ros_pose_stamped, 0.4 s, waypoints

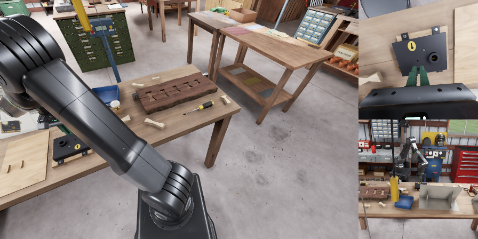R 403 443 96, 1 -1 -100, -23 97 -1, 8. Base. Camera -91 -7 663, 66 -9 -74, -13 -99 0
pose: {position: {x: 0.4034, y: 0.4426, z: 0.0961}, orientation: {x: -0.116, y: 0.993, z: -0.003, w: 0.004}}
gripper: {position: 0.0078}
base: {forward: 0.0000, left: 0.0000, turn_left: 0.000}

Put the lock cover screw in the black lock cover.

pose: {position: {x: 0.3979, y: 0.4464, z: 0.0743}, orientation: {x: -0.142, y: 0.990, z: -0.004, w: 0.000}}
gripper: {position: 0.0000}
base: {forward: 0.0001, left: -0.0002, turn_left: 0.000}
